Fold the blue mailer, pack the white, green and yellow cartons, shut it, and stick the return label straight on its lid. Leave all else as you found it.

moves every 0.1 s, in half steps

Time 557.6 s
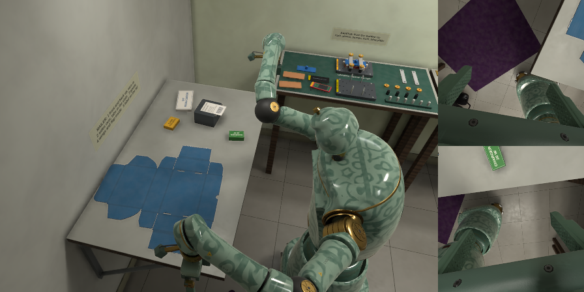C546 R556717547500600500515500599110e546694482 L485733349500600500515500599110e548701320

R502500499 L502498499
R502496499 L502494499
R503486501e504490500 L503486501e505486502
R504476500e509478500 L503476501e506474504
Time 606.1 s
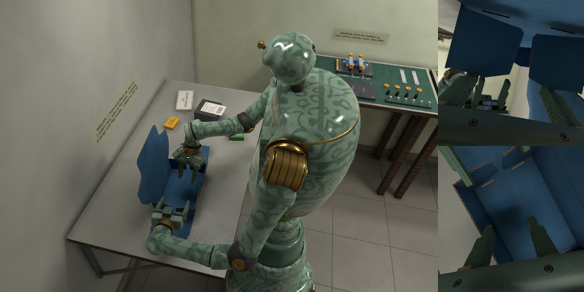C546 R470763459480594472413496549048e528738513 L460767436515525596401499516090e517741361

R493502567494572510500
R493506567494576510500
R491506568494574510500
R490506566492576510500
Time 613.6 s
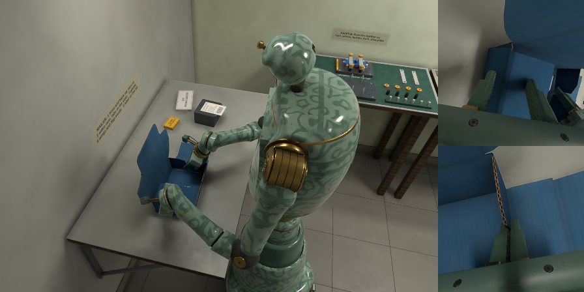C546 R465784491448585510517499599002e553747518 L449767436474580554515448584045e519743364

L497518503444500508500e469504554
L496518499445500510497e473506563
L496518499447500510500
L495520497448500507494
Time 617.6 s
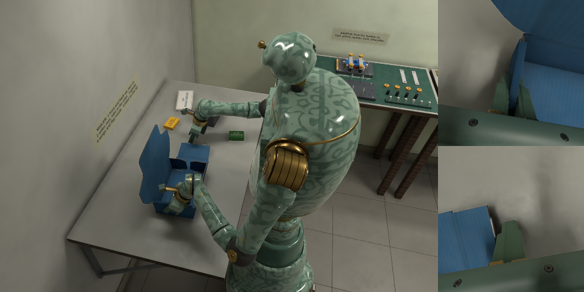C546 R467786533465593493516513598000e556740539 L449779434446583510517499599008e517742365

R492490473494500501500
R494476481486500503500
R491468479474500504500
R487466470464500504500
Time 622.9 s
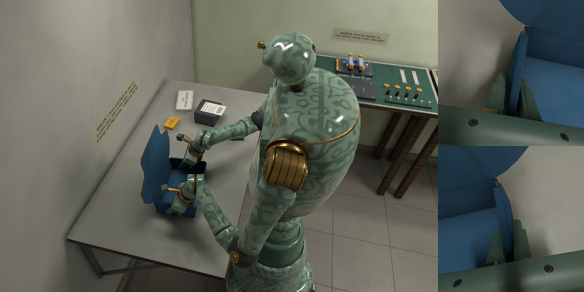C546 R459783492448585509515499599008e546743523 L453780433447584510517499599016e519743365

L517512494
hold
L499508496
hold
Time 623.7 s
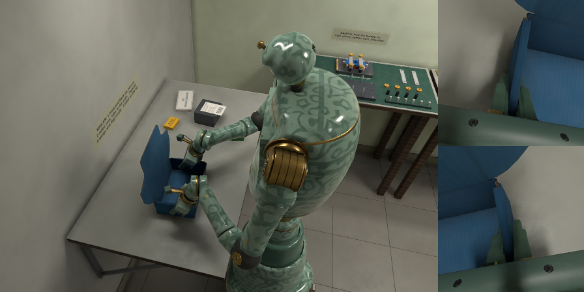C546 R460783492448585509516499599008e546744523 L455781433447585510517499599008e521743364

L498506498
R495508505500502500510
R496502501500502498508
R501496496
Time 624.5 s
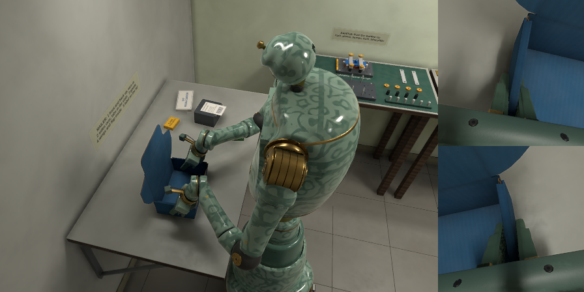C546 R463782491449585509517499599016e548745522 L455781433448584511519499598008e521743363

R516508496502500500500
hold
hold
R498504498
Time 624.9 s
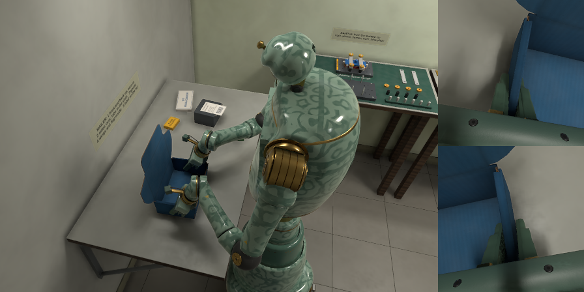C546 R466782491448585510516499599016e550745522 L455781433448584511519499598008e521743363

R500506498 L497506497498498500510
R506510501506502499500 L501508494492500500508
R513512503514504497500 L505510493486502501500e503508522
R511514504516504496500 L503512493486502501500
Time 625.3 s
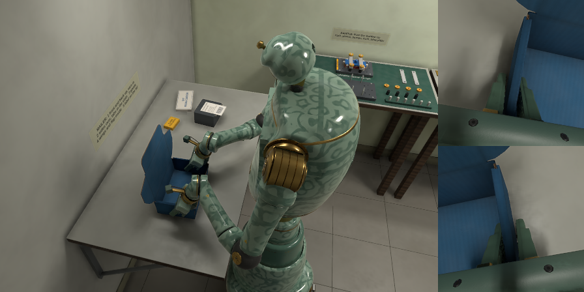C546 R467783491449585514518494598016e551746521 L456781432447585507519504598016e521743364

R502514502514502497500 L499516494488500503500
R498518500e510498516 L497520497
R498522500e512498524 L498522498
R498528500e514498524 L498528498498500498500
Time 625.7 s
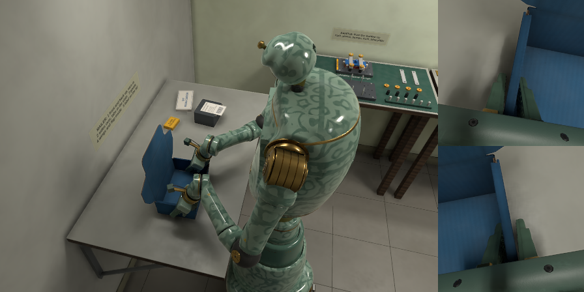C546 R468784491450585519518489598016e551746520 L456783432446584503519509598016e520743365

R496532501 L498530498
R496534501 L498532498
R496534501 L496536499
R494536501 L496536499
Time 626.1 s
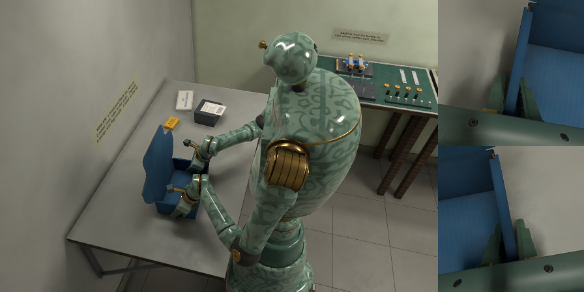C546 R468786491452586518518489598016e550745519 L456784432447585502519510598016e520743366

R494536501 L496536499
hold
hold
hold
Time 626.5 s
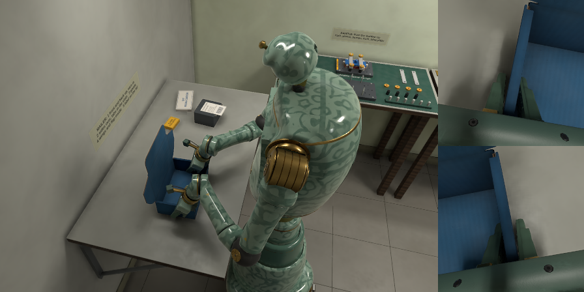C546 R469786491453587518518489598016e550746519 L456785432449586502519510598016e520743367

hold
hold
R496522501502502510514 L496522499502502508514
R500512500500502510500 L498512500504502507500
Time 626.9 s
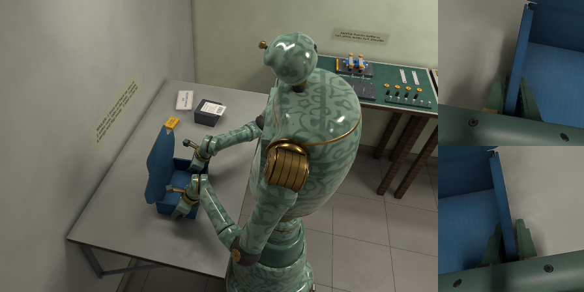C546 R469786491454587518518490598019e550746519 L457785432450586502520509598022e520744366

R500502498496502511500 L498502500508502506500
R499490496494502512500 L498490500512500506500
R497470497492502510500 L498468500513500505500
R495452497490502508500e521496530 L498452502513500503500
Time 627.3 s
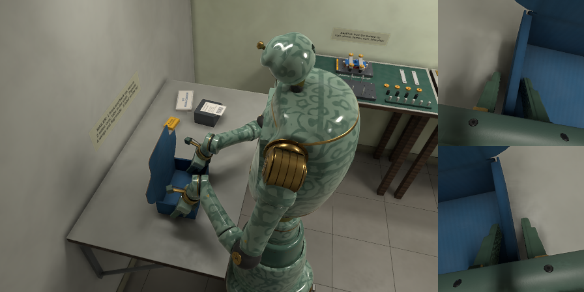C546 R469784490451586515519494598030e552746520 L457782432449586507520504598030e521743364

R495466497 L498466500
R495490497
L496504499
hold
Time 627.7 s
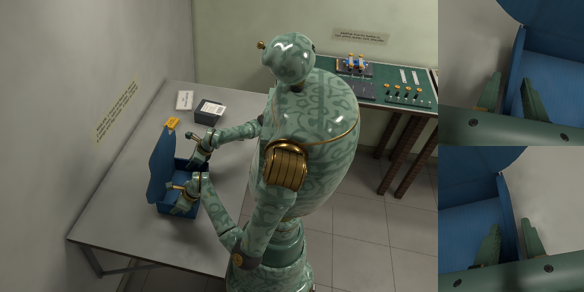C546 R469778490449585512520498598030e552746521 L457776432448585511520500598030e521743363

hold
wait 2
R498508500 L496508499
hold
L498506498
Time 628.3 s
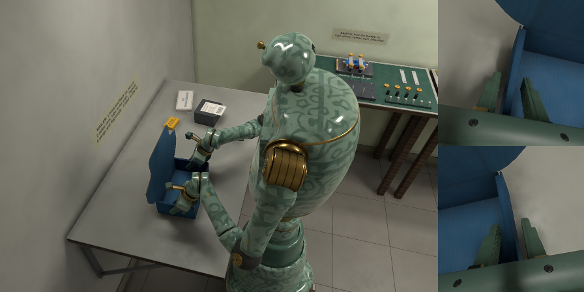C546 R469778490449585512520498598030e552746521 L457776433448585511520500598030e521743363

hold
hold
R497460497 L498462498e499504521
R500422502500500498540 L497420497502502500525
R511424532501492487540 L493406487
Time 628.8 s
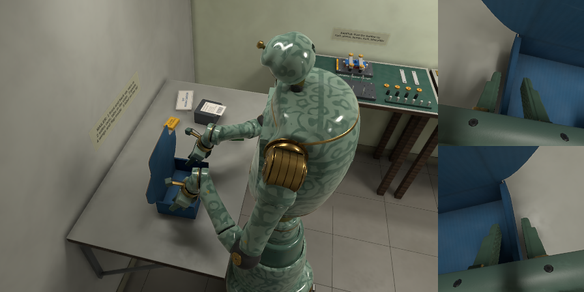C546 R469772490449585512519498598030e552746519 L457770433448585511520500598030e520743364

R525456566503482475540 L488424472504500501500
R535476599503472467540e518490562 L477450444512500499500
R538488614504466462500e518482580 L469476415518502500500
R536494617505466466500e520476590 L462492396521502501500
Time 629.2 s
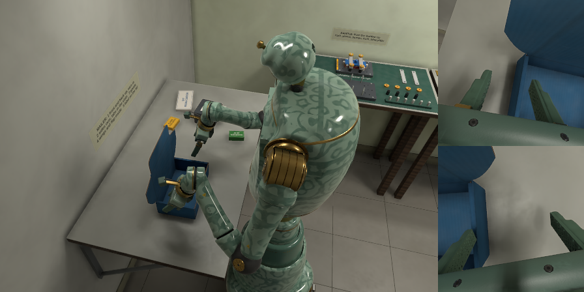C546 R476763509467594505501495600109e552744526 L453755422448583519521492597055e520740356

R532498616506466470500e525468595 L462494396521502501500
R528500617506468474500e531464593 L474498432515502501500
R525500613505470478500e537452600 L488502474
R526504615506470480500e541446599
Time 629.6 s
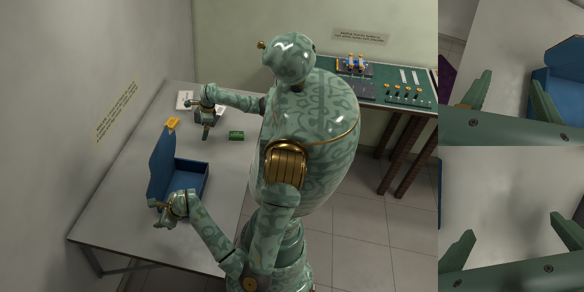C546 R483762532484599503476493597109e554737544 L448754408447580528523482596055e524732341

R524504616506468482500e540452579
R524502618504466483500e539462557
R526502615504468481500e534470542
R526504615506468480500e526474533
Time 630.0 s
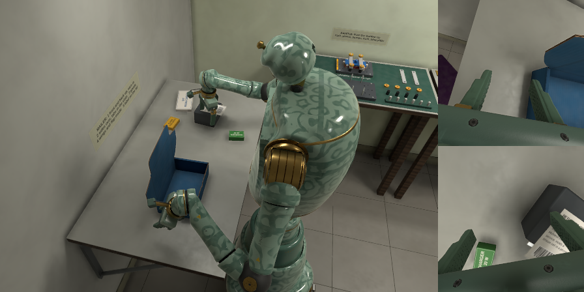C546 R488762554494600503456495590109e558728557 L448754408447580528523482596055e524732341

R526504615506468482500e520478526
R526504617506466482500e513480522
R524504618506466482500e506484517
R524504616506468482500e497486513
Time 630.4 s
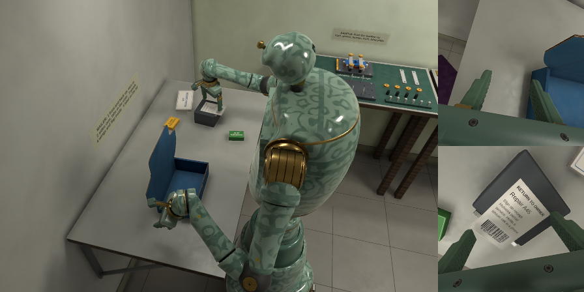C546 R494762579506600506436499577109e557723561 L448754408447580527523482596055e524732341

R526504615506468482500e490484512
R525504613506468482500
R525504609506468482500
R522506600507470486500
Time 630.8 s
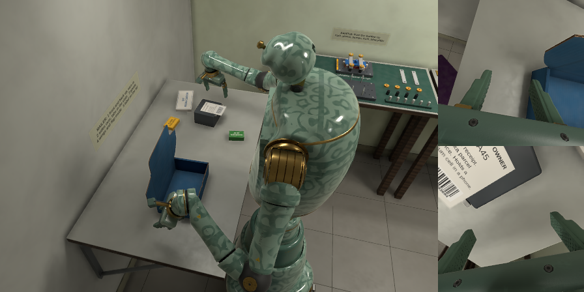C546 R500763604516598512420506560109e552719564 L448754408447580527523482596055e524732341

R519514586508472492500
R517542574513468503500
R512564563517466511500
R507550539515476511500
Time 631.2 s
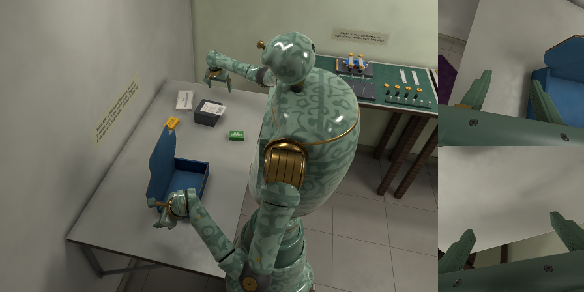C546 R505768622516597521409506542109e554716567 L448754408447580527523482596055e524732341

hold
hold
R497502495502500500500
B500499501
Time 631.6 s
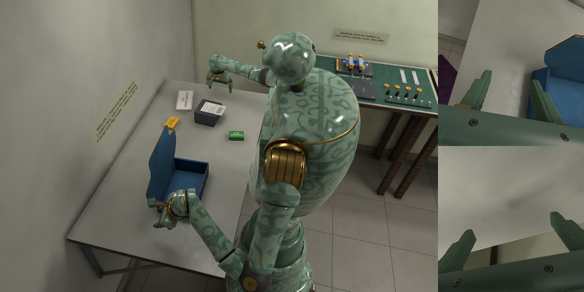C546 R505772625510596527406501535109e557716567 L448754408447580527522482596055e524732341

B499495509
B497488525
B496479543
B495471557
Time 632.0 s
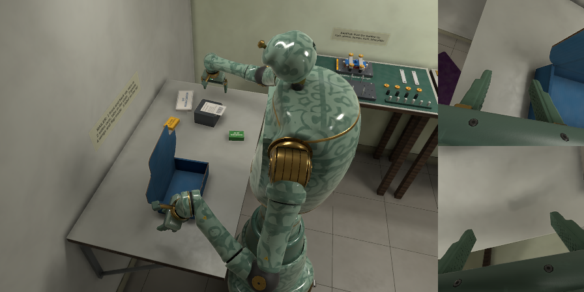C546 R495772625509596527404500529109e551716570 L453754404445580524516482597055e533732342

B495467565
B494466568
B495468564
B496473555
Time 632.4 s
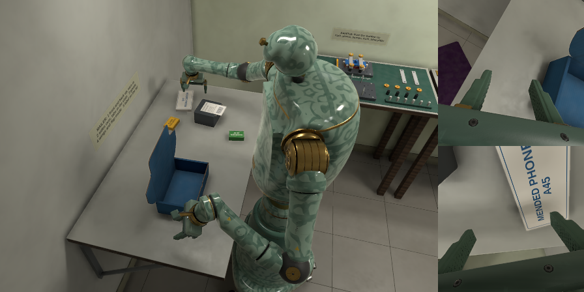C546 R466772620504596529400501510109e532716579 L466755395442580514498482598055e557733352

B497480541
B497487523
hold
hold
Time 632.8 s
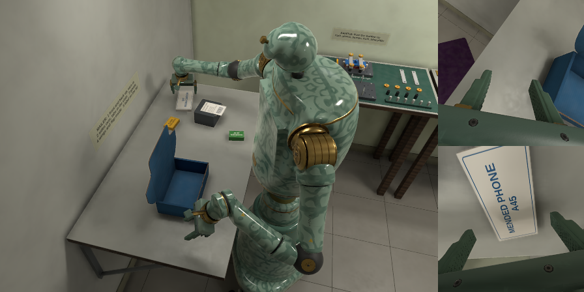C546 R455773619501596528400501502109e524716582 L473754396441580508490482598055e566733358

hold
hold
hold
hold
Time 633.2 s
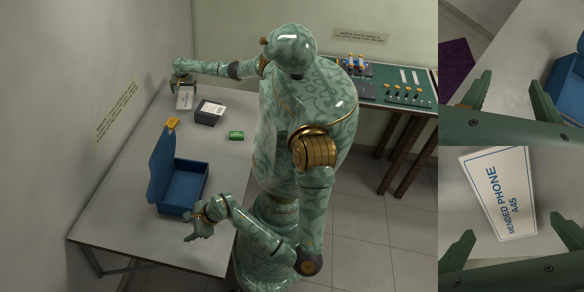C546 R455773619501596529400501502109e524716581 L473754395441580509490482598055e566733357

hold
hold
hold
R500530498
